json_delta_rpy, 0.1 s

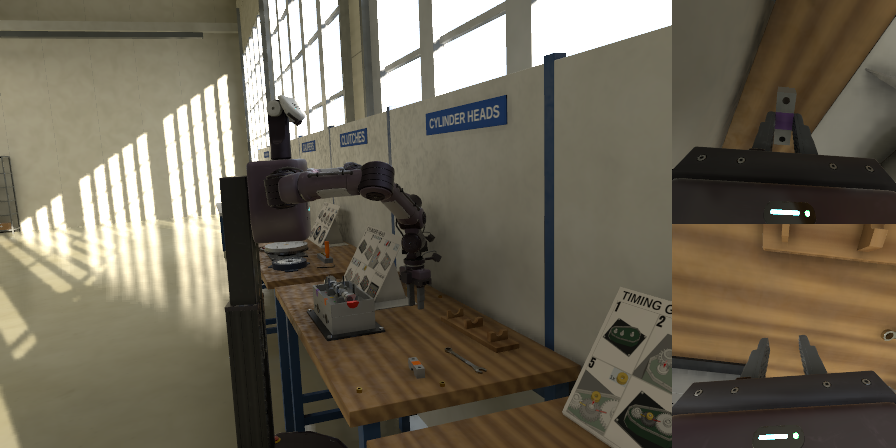R 477 -138 90, 0 0 -100, 47 -88 0, 38. L 560 343 88, 0 0 -100, -81 -59 0, 22. Base. Camera 227 -1675 579, 0 99 -13, 100 -1 -6

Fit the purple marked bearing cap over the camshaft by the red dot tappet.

{"left": {"position": {"x": -0.5, "y": 1.2, "z": 0.9}, "rotation": {"roll": -0.2, "pitch": -0.1, "yaw": -0.2}, "grip": 0.09}}
